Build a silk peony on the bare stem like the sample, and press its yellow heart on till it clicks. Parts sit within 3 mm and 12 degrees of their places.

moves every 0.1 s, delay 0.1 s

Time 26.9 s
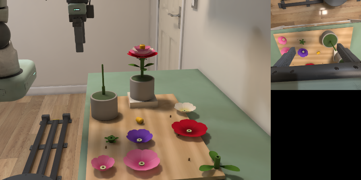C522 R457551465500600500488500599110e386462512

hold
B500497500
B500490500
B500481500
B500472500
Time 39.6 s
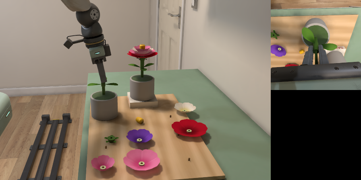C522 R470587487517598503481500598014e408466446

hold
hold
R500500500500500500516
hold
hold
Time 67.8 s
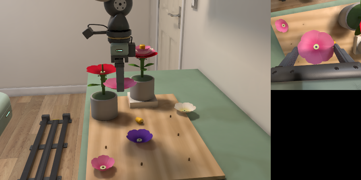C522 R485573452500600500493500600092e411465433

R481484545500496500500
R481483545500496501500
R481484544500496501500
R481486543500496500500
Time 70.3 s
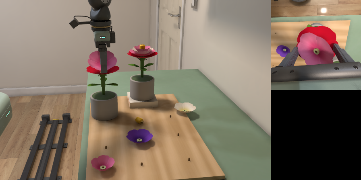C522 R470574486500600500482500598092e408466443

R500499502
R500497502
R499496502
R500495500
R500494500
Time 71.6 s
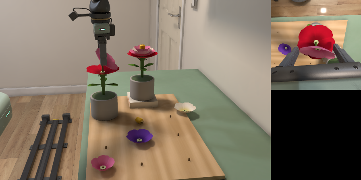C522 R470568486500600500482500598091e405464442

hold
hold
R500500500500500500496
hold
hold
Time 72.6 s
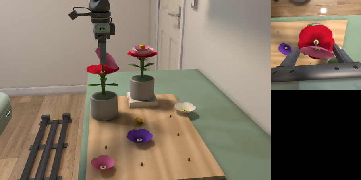C522 R470568486500600500482500598088e405464442

R501491499
R501488496500499500500
R501488489500499499500
R502489481500498498500
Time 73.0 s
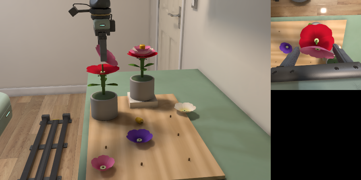C522 R470563485501600500481500598088e403463440

R502491472501498497500
R502493467502497496500
R502493465502497495500
R502493465501497495500
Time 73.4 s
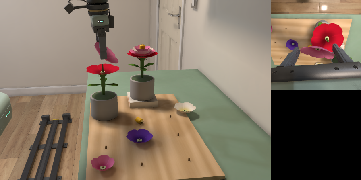C522 R471560472506600502477499597088e395460433

R502494464501497496500
R502496466501497496500
R502502472501498496500
R501511480501498496500
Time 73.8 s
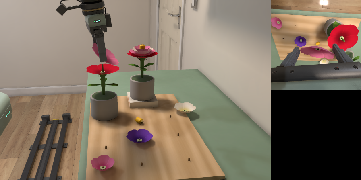C522 R472557457513599505473499596088e388458429

R502523489501497496500
R502531496501497495500
R501535500501497495500
R500536501501497496500
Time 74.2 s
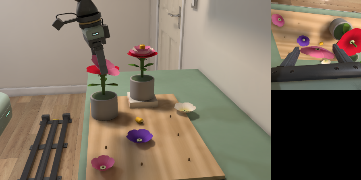C522 R473568453519598507469499595088e392459429

R501536501502497496500
R501536501502497496500
R501536500501497495500
R501536500501497495500
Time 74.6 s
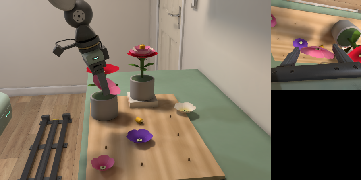C522 R473583454524597510465499594088e399461430

R501536501502497496500
R501535501502498496500
R501534500501498495500
R500531501501497496500
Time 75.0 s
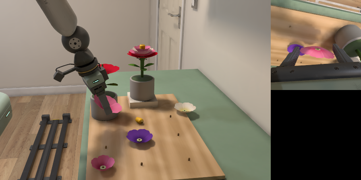C522 R474600454531594514461500592088e416467431

R500524501501498497500
R500515500501499498500
R500507500
hold
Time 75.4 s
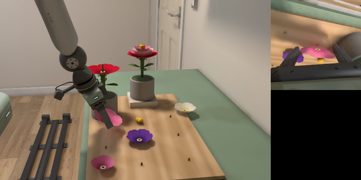C522 R474610454534593516458500591088e423472430

hold
hold
R500503500501500498500
R500506500502500495500
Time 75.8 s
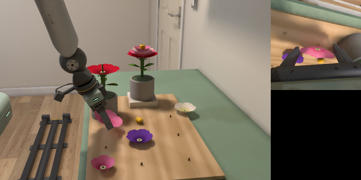C522 R474610454535592516458500591088e424472429

R500511499504500491500
R500514500505500489500
R500514500505500490500
R500512501504500492500
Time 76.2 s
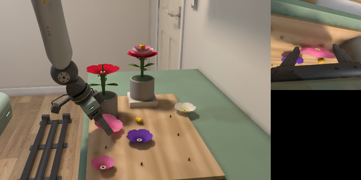C522 R474615454546586521458500591088e430476426

R500508500
R500504500501500499522
R500502500
hold
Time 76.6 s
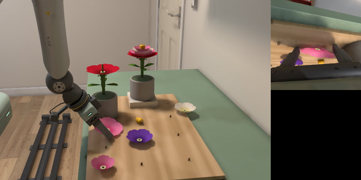C522 R474618454551583524458500591110e436481424

hold
hold
hold
hold
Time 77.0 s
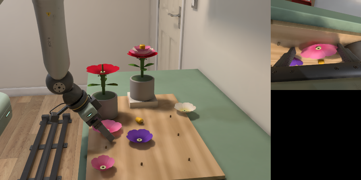C522 R474618454551583524458500591110e436481424

hold
hold
hold
hold
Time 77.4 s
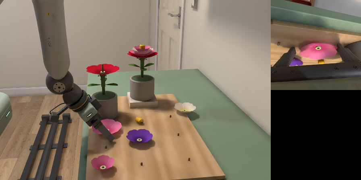C522 R474618454551583524458500591110e436481424

hold
hold
hold
hold
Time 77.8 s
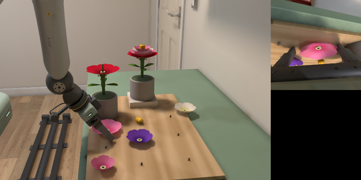C522 R474618454551583524458500591110e436481424

hold
hold
hold
R500495500
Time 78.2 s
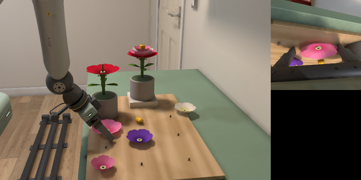C522 R474618454551583524458500591110e436481424

R500489500
R500484500498499502500
R500483501497497505500
R501488503495495509500
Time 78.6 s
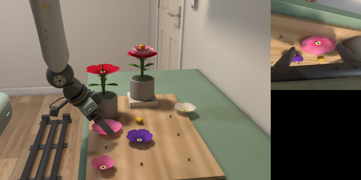C522 R474612454547585523456500590110e429475424

R502493503493493512500
R502496504492492514500
R501497503493493513500
R501498503495495510500
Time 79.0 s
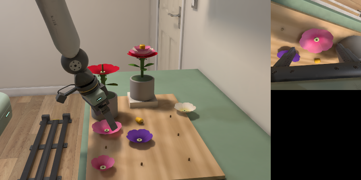C522 R475610456528594517447500585110e425472428

R501499501496496507500
hold
R500500500
hold
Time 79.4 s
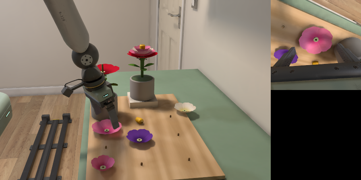C522 R475610456521597515444500583110e425472430

hold
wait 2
R500504500
R500509500
R500514500
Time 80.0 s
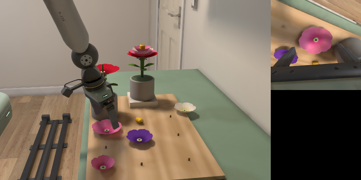C522 R475610456522597515444500583110e425473430

R500516500
R500512500
R500507500
R500504500
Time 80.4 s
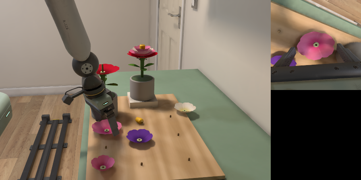C522 R475616456521597515444500583110e431477431

hold
hold
R499499499500501500482
R500500500
